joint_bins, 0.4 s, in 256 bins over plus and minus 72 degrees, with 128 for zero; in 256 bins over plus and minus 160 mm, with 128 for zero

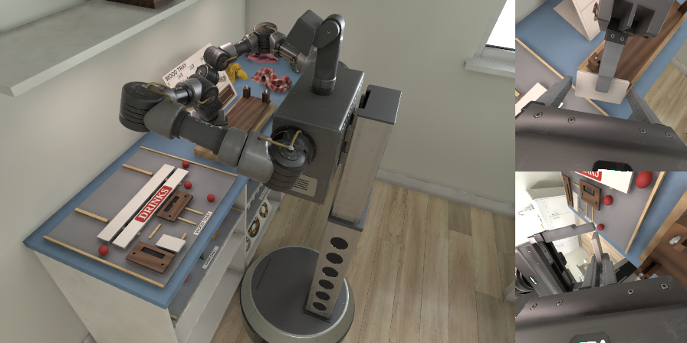R joints 94 35 -101 100 -41 43 -39, 465 -68 187, -40 70 -59, 29 -51 -81, 7. L joints 106 11 -102 121 -52 -18 -42, 458 -55 187, 29 -49 -82, -87 -50 0, 100. Torso joints 723. Base. Camera -108 885 948, 27 -69 -67, -92 -39 3

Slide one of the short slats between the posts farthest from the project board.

128 128 128 128 128 128 128 0 133 132 130 134 126 131 133 233 129 128 128 128
